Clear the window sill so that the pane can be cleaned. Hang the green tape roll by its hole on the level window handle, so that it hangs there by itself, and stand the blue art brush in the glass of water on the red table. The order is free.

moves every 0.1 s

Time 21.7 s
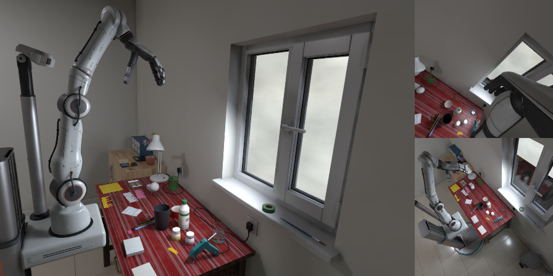C513 R421499547499600500586501551136t521485675i530648677m506649678r482650673l460647646e364526491

R500500499
Ri499500500m500497500
Ri497500500m500473498r500485502l500497502
Ri494500500m501438479r501441491l502469509
Ri493500499m502425446r502417458l509424494
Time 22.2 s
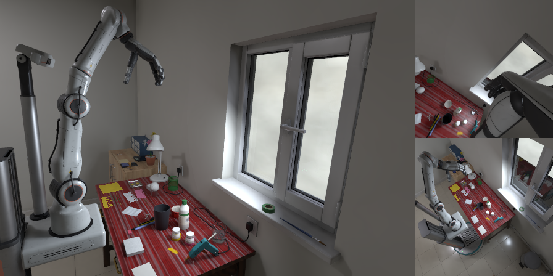C513 R421499547499600499586501551125t521485675i526648677m506614673r482623674l461636651e364526491

Rm503448440r503433425l510416454
R500499499m502480460r502472437l506449436
Rr501496469l501488453
Rm500499491r501500493l500502480
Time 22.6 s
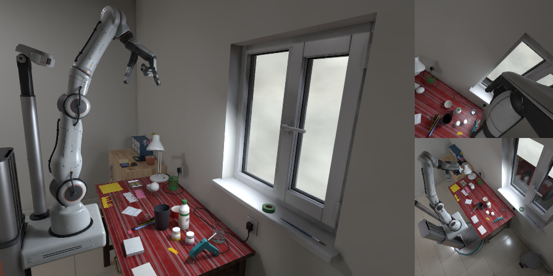C513 R421499547500600500586501551097t521484675i522643678m509562613r485557599l470553597e364526491

Ri500501500r500500497l501502492
R506504497501501500500t500506501i500496500r500500498
R516512493502504500500t500511501i500490500
R526519489503507499500t500514501i500488500
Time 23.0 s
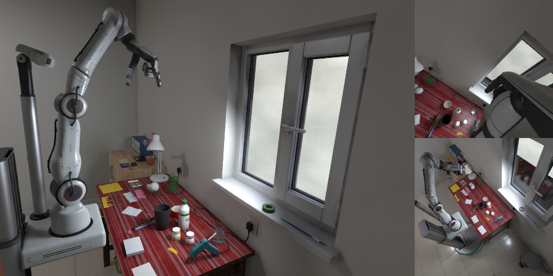C513 R425501546499600500587500549087t522491676i522637678m509562606r486557594l470556585e361526488

R533525487504509499500t500513500i500489500
R538528487505510498500t500512500i500488500
R541530486506510498500t500512500i500491500
R542532485506511498500t500505500i500496500
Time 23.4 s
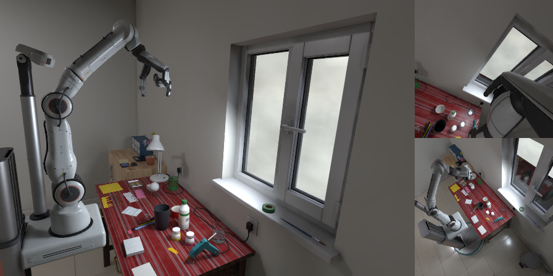C513 R441514542500600507593498536063t522508677i522622678m509562606r486557594l470556585e352526481

R542532484506511497500t500504500i500498500
R542531485505511497500t500502500i500496500m500500499
R541531485505511497500t500511500i500488500m500500496r500501497l500500497
R542533485505511497500t500502500i500498500m500500499r500501500l500499500
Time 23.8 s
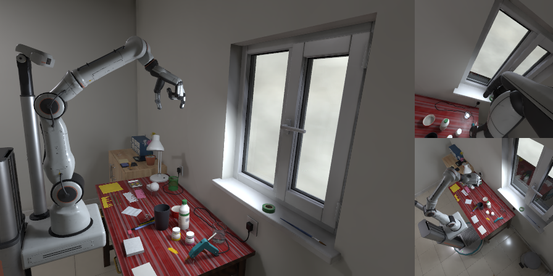C513 R459528536503599515598494521054t522514677i522616678m509562604r486557593l470556584e348526480

R542532484505512498500i500504500m500500501r500500501l500500501
R542532484505512498500i499507500
R542533485505511497500
R542533485505511497500
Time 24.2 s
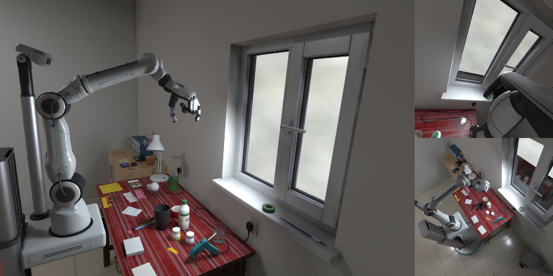C513 R478542531507597522600492504056t522513677i521620678m509562605r486557594l469556585e350526481

R541532485505511498500
R541532486505511498500
R542533485505512497500
R541532485505512497500
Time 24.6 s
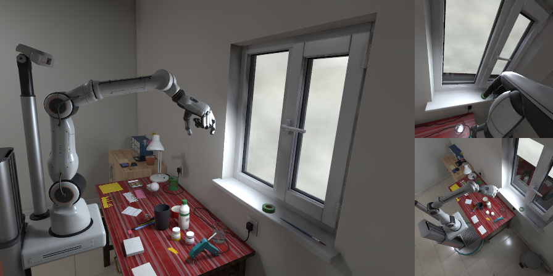C513 R497557525513595528599491487057t522513677i521620678m509562605r486557594l469556585e358525484

R541532485505511498500
R541532486505511498500
R542533486505511498500
R541532485505511497500
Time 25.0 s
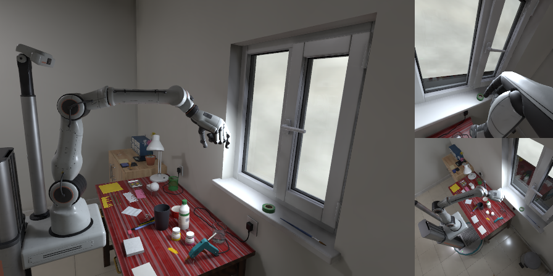C513 R516571520518593532595491471057t522513677i521620678m509562605r486557594l469556585e369526486

R541533485505512497500
R540532485504512498500
R541532486505511498500
R541531486505511497500
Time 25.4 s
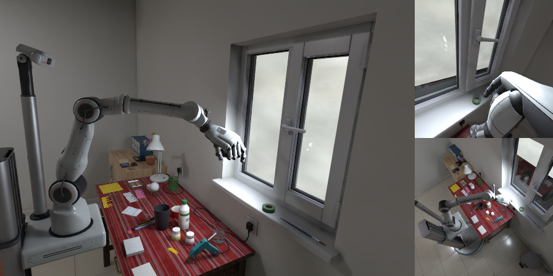C513 R534585515525590536589493456057t522513677i521620678m509562605r486557594l469556585e384530487

R541533486505512497500
R540532486505511498500
R540532486505511498500
R540533486504511497500
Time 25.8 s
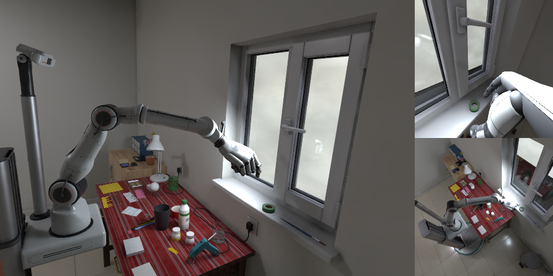C513 R553600509532587538581496441057t522513677i521620678m509562605r486557594l469556585e400537488

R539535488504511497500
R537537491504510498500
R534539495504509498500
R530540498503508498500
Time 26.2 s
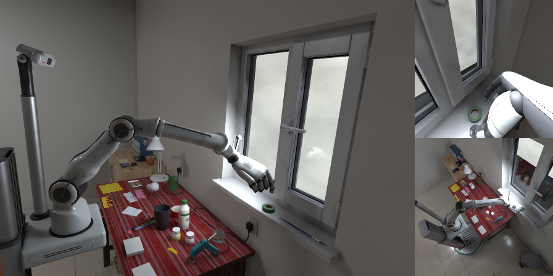C513 R570616506538584539572499430057t522513677i521620678m509562605r486557594l469556585e416549490

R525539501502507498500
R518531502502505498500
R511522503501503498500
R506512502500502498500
